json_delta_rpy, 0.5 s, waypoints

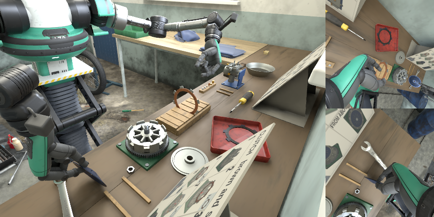R 523 -138 91, 8 67 -74, -1 -74 -67, 0, tips 16 42 123, 17 54 124, 7 45 63, -10 43 56, -22 42 51. L 521 358 181, -11 -94 -33, -57 -21 80, 14, tips 15 -26 125, 15 -67 125, 6 -44 75, -10 -40 66, -21 -39 60. Base. Camera 858 -232 436, -56 63 -54, 75 67 0

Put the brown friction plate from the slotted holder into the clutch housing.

{"right": {"position": {"x": 0.8, "y": 1.3, "z": -1.4}, "rotation": {"roll": 0.2, "pitch": 0.1, "yaw": -0.1}, "thumb": {"thumb_x": 1.4, "thumb_y": 7.1, "thumb_z": -2.4}, "index": {"index_x": 0.9, "index_y": -6.4, "index_z": -2.5}, "middle": {"middle_x": 0.0, "middle_y": 0.0, "middle_z": 0.6}, "ring": {"ring_x": -0.1, "ring_y": 0.2, "ring_z": -0.1}, "little": {"little_x": 0.5, "little_y": -0.8, "little_z": -0.1}}, "left": {"position": {"x": -30.2, "y": -9.9, "z": -57.9}, "rotation": {"roll": -17.3, "pitch": 11.6, "yaw": 5.8}, "thumb": {"thumb_x": 0.1, "thumb_y": -0.5, "thumb_z": -0.1}, "index": {"index_x": 0.3, "index_y": 0.7, "index_z": 0.7}, "middle": {"middle_x": -0.8, "middle_y": 0.1, "middle_z": -0.5}, "ring": {"ring_x": -0.1, "ring_y": 0.1, "ring_z": -0.1}, "little": {"little_x": -0.1, "little_y": 0.0, "little_z": -0.5}}, "base": {"forward": 0.0, "left": 0.1, "turn_left": 0.0}}
